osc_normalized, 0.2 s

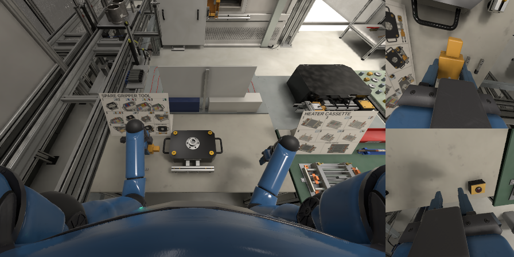R 366 -399 132, 0 0 -100, 0 -100 0, 40. L 450 257 133, 0 1 -100, -100 1 0, 51. Base. Head 0 58. Camera 100 0 906, 53 0 -85, 0 -100 0

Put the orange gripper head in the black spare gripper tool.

[0.000, 0.000, 0.000, 0.000, 0.000, 0.000, 0.15, -0.151, -0.263, 0.050, -0.003, -0.003, 0.007, 0.20, 0.000, 0.000, 0.000, 0.000, 0.000]
